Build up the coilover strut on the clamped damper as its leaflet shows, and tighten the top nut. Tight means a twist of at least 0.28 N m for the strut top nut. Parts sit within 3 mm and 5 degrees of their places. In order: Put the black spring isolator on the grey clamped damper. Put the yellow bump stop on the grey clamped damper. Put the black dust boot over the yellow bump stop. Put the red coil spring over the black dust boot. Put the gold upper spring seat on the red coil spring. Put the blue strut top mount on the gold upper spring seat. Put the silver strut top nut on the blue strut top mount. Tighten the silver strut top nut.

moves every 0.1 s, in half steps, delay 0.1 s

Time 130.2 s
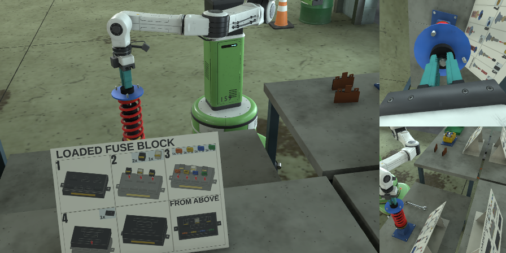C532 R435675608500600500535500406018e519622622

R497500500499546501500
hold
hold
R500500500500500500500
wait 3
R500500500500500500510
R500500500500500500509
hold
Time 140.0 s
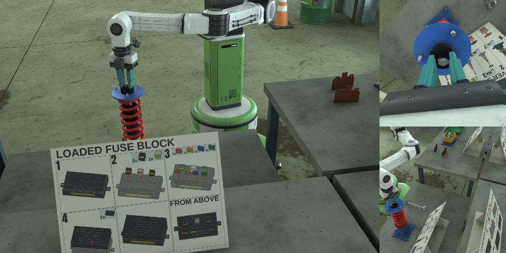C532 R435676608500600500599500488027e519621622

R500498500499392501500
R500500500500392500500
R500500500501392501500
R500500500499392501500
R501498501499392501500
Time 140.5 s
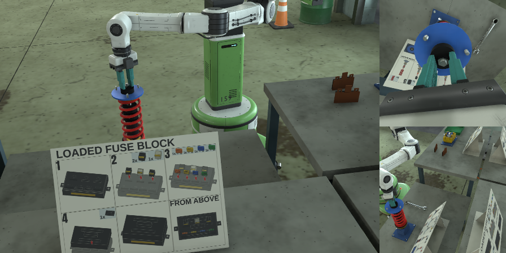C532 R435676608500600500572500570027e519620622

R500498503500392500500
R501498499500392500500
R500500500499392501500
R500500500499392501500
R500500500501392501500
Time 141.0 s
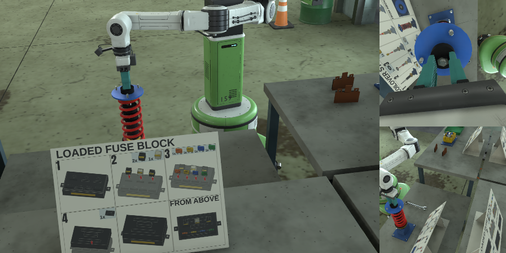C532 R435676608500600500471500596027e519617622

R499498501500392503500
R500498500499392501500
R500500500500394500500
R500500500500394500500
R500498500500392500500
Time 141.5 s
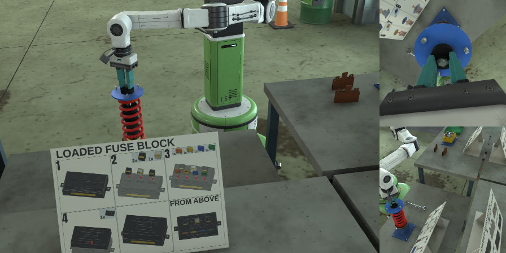C532 R434676608500600500404500529027e519614623

R501498501500392500500
R500500500499396501500
R500500500499412501500
R500500500500432500500
R500498500500462500500
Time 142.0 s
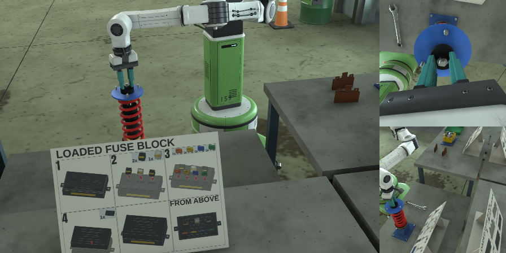C532 R434676608500600500415500447027e519612624

hold
hold
R501500501500502500473
hold
R500498500500500500500
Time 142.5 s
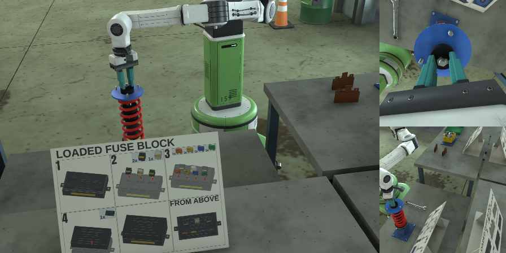C532 R435676608500600500418500443027e519611624

hold
hold
hold
hold
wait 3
R500500500500526500500
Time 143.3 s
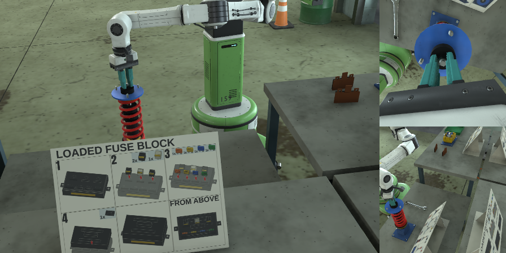C532 R435675608500600500418500443018e519611624

R500500500500556500500
R500500500500582500500
R500500500500596500500
R500500500500604500500
R500500500501608499500
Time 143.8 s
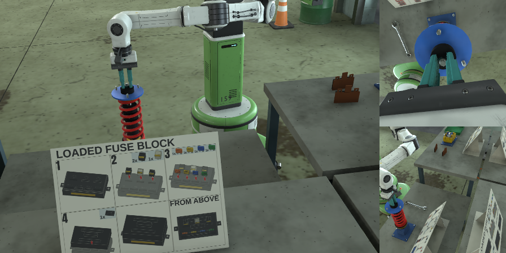C532 R435675608500600500400500503018e520614623

R500500500501608499500
R499500501500606500500
R500500500500606500500
R500500500500608500500
R500500500499608499500
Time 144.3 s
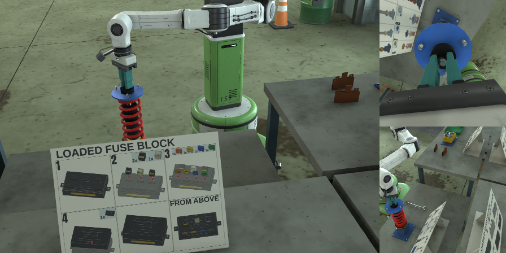C532 R435675608500600500439500579018e520616622

R500500500499606499500
R500500500499606499500
R500500500500608497500
R500500500500608497500
R500500500500608500500
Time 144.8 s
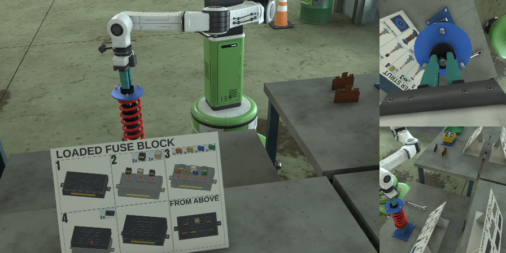C532 R435676608500600500542500591018e519619622

R500500500500608500500
R500500500500606500500
R500500500500606500500
R500500500499608499500
R500500500499608499500
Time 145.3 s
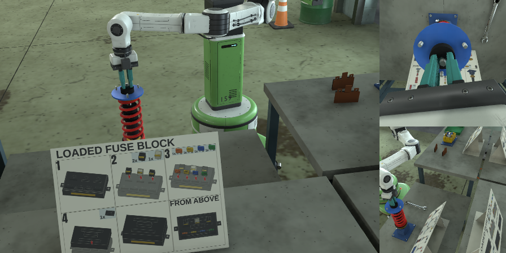C532 R435676608500600500599500516018e520620621

R500500500500606497500
R500500500500606497500
R500500500499608499500
R500500500500608500500
R500500500500604500500
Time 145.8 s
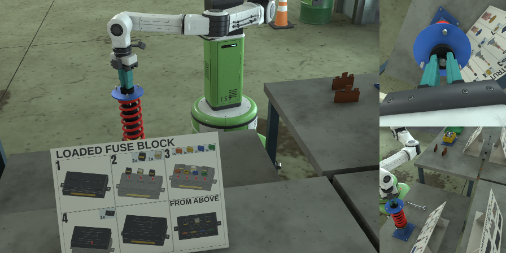C532 R435676608500600500575500433018e520621621

R500500500499590499500
R499500501499570499500
R499500501499540499500
hold
R500500500500502500500
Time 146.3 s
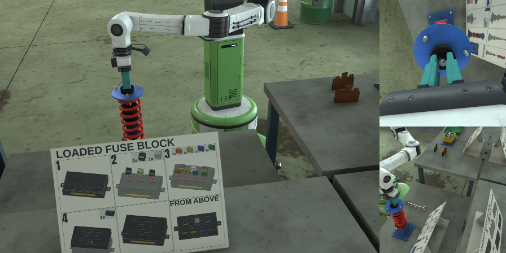C532 R435676608500600500512500401018e520622621

hold
R500500500500500500510
R499500501500500500509
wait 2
R500500500
hold
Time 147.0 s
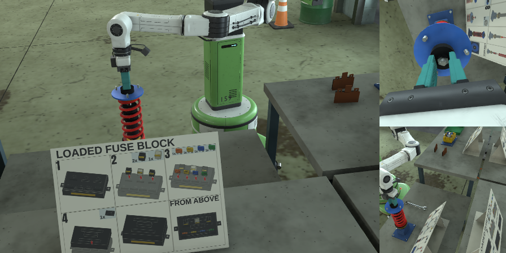C532 R434676608500600500512500401027e519622621

R500500500500496500500
R500500500500478500500
R500498500500456500500
R500498500500434500500
R500498500500420500500
R500500500500412500500
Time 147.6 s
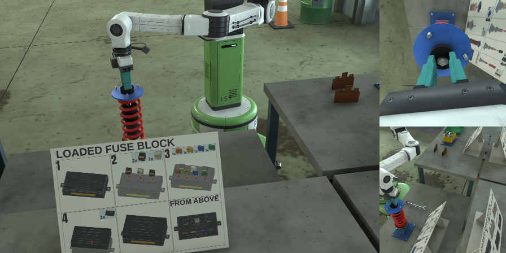C532 R435676608500600500541500409027e519622622

R500498500499414501500
R500498500499426501500
R500498500500442500500
R500500500500468500500
R500500503500488500500
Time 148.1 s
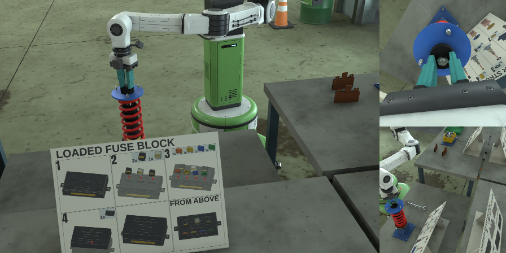C532 R434676608500600500591500459027e519621622

hold
R500500500500500500473
hold
hold
hold
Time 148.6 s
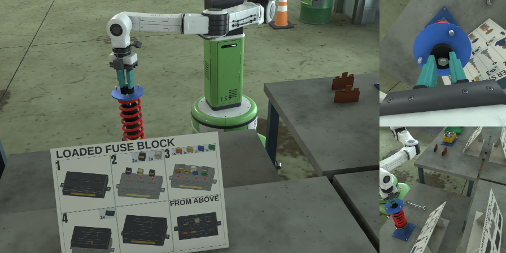C532 R434676608500600500592500462023e519621622

hold
hold
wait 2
R499500501501506501500
R499500501501512501500
R499500501500514500500
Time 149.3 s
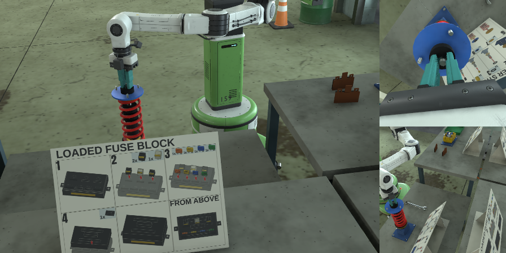C532 R435676608500600500591500458018e519621622

R499500501500516500500
R499500501500522500500
R499500501500528500500
R500500500500532500500
R500500500500534500500
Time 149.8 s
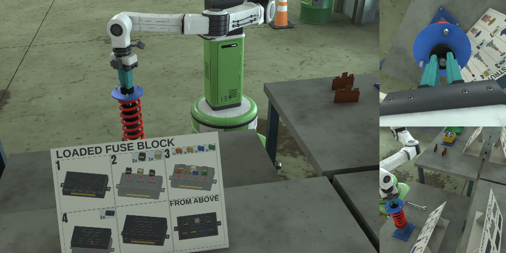C532 R435676608500600500582500443018e519621622

R499500501500534500500
R499500501500534500500
R499500501500534500500
R500500500500532500500
R500500500500524500500
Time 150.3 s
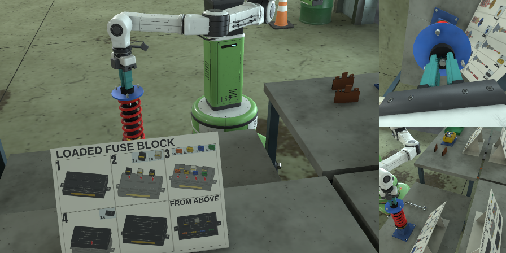C532 R435676608500600500561500421018e519621622

R500500500500516500500
R500500500500512500500
R500500500500512500500
R500500500500512500500
R500500500500512500500
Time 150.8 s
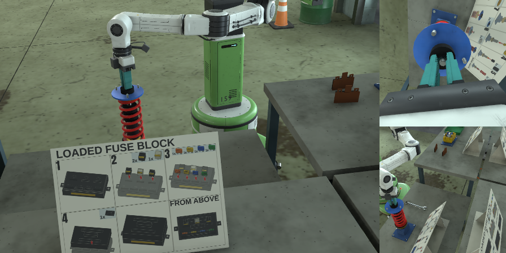C532 R435676608500600500550500413018e520621621

R500500500500514500500
R500500500500514500500
R500500500500512500500
R500500500500512500500
R500500500500512500500
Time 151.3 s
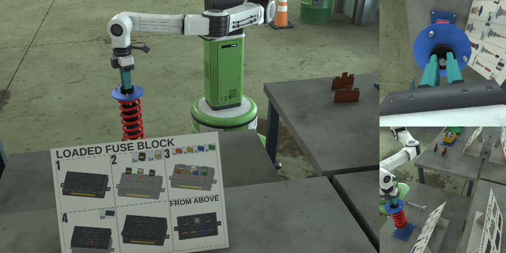C532 R435676608500600500541500409018e520622621

R500500500500512500500
hold
R500500500499506499500
hold
hold
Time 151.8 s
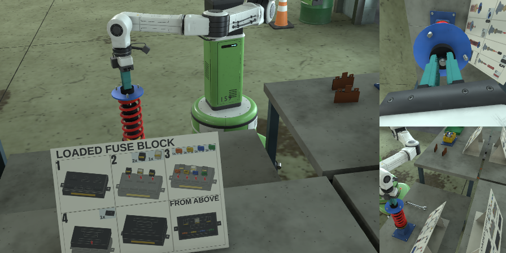C532 R435676608500600500536500407018e519622622

R500500500500512500500
R500500500500520500500
R500500500500524500500
R500500500500522500500
R500500500500516500500
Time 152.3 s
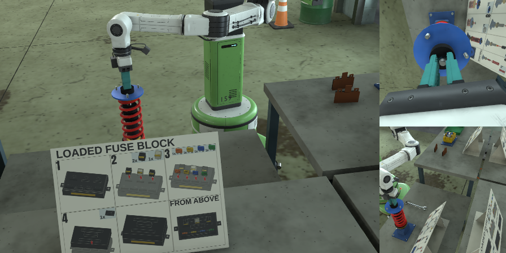C532 R435676608500600500524500403018e519622622

hold
hold
R500500500500502500516
hold
hold
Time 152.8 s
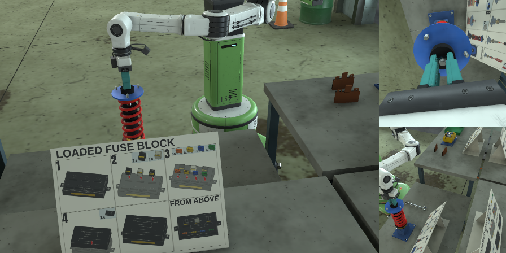C532 R434676608500600500521500402023e519622622

hold
hold
hold
R501496501
R501480501
R500462500
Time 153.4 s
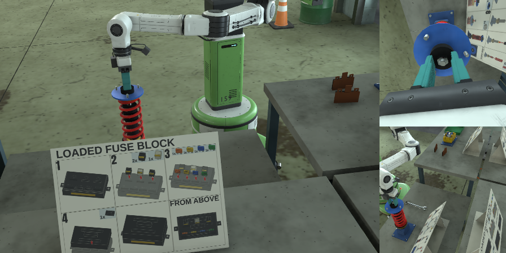C532 R435674608500600500520500402034e520621622

R500446500
R499438501
R499432501
R500436500
R503446500
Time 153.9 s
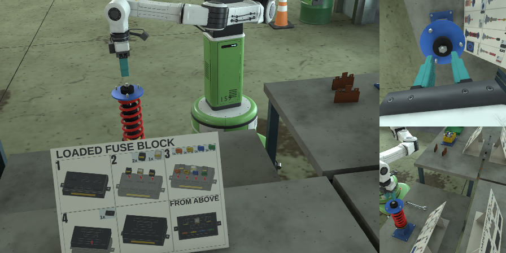C532 R434659608500600500520500402034e518613624

R501460501
R499478501
hold
R500500500
hold
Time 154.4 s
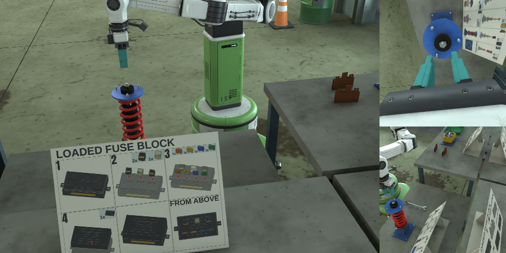C532 R434653608500600500520500402034e517610626

hold
hold
hold
hold
R500500500
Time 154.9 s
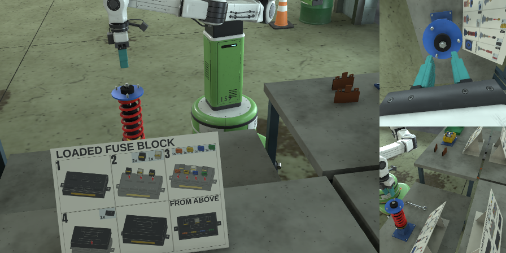C532 R434653608500600500520500402034e517610626

hold
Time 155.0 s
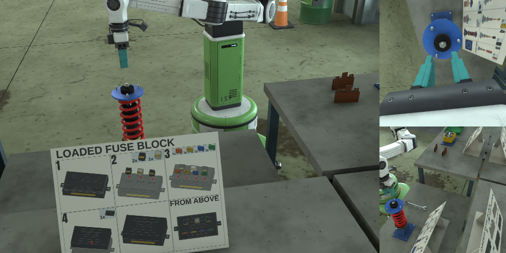C532 R434653608500600500520500402034e517610626

hold
hold
hold
hold
hold
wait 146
done
